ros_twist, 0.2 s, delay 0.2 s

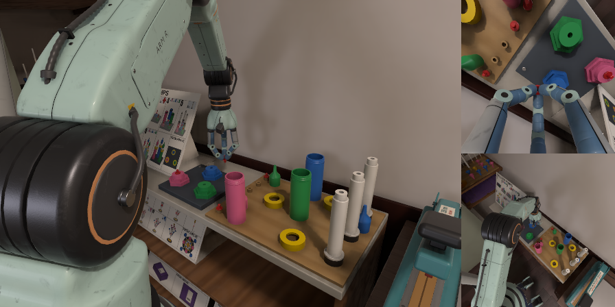R 418 403 99, 0 0 -100, -38 92 0, 4, tips 0 -10 146, 8 5 147, -9 5 147. Base. Camera -22 -268 448, 52 75 -40, 81 -59 -5

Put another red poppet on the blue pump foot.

twist: {linear: {x: -0.033, y: 0.049, z: -0.038}, angular: {x: 0.01, y: 0.00, z: -0.02}}
gripper: {position: 0.000}
thumb: {thumb_x: 0.000, thumb_y: 0.000, thumb_z: 0.000}
index: {index_x: 0.000, index_y: 0.000, index_z: 0.000}
middle: {middle_x: 0.000, middle_y: 0.000, middle_z: 0.000}
cmd_vel: {linear: {x: 0.000, y: 0.000}, angular: {z: 0.00}}
